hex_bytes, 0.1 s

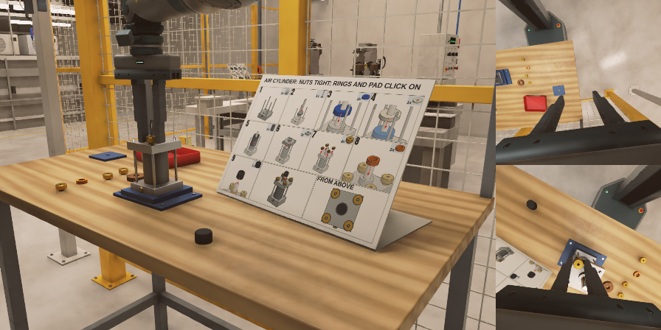R -202 154 865, 0 100 0, -93 0 36, 29. L -640 -156 1346, 0 100 -1, -79 0 61, 70. Base. Camera 1140, 0 24 97, 100 1 0

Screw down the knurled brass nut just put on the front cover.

7FE7F58017FC8035E6C50800800800800800800739800800800
